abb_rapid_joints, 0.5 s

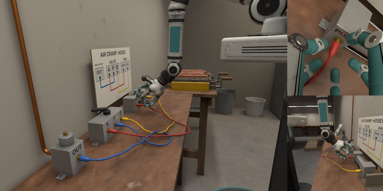R joints -6 57 121 -12 -42 109, 597 91 74, 66 21 -72, 8 -97 -21, 49, tips 0 -33 147, 41 -13 148, 19 26 147, -19 26 147, -32 -10 147. Torso joints 812. Base. Camera -12 891 380, 58 -77 -27, -80 -60 -4
MoveAbsJ [-5.8,57.0,120.8,-12.5,-41.8,108.6], vmax, fine, tool0;
g_MoveTo 49.1;
Set_thumb [0.0,-32.6,146.5];
Set_index [40.7,-13.0,147.8];
Set_middle [19.3,25.9,146.8];
Set_ring [-19.5,26.3,146.7];
Set_little [-31.6,-10.2,146.7];
Set_torso [812.1];
Set_base [0.0,0.0,0.0];

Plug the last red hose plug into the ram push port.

MoveAbsJ [-4.3,46.3,131.8,-13.9,-42.0,108.5], vmax, fine, tool0;
g_MoveTo 71.6;
Set_thumb [0.0,-45.3,146.6];
Set_index [42.7,-14.4,146.9];
Set_middle [26.4,36.0,146.9];
Set_ring [-26.4,35.9,146.7];
Set_little [-43.2,-13.9,146.8];
Set_base [-0.2,0.0,0.0];
